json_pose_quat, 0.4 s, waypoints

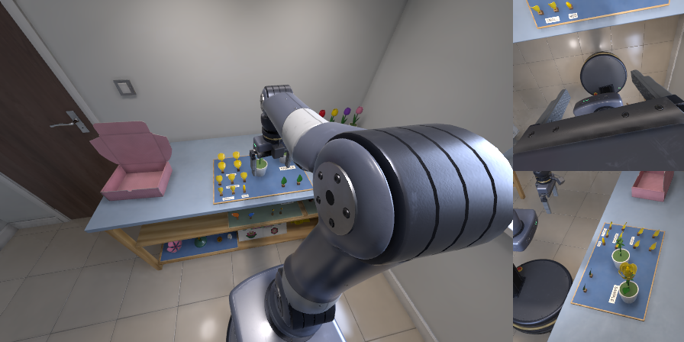R 391 -53 356, 0 0 -100, 0 -100 0, 110. Base. Camera 14 127 751, 67 -23 -70, -32 -95 0
{"arm": {"position": [0.391, -0.053, 0.356], "rotation": [0.001, 1.000, 0.000, 0.002], "gripper": 0.110}, "base": [0.000, 0.000, 0.000]}

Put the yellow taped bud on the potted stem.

{"arm": {"position": [0.395, -0.054, 0.354], "rotation": [0.000, 1.000, 0.000, 0.000]}, "base": [0.097, -0.009, -0.067]}
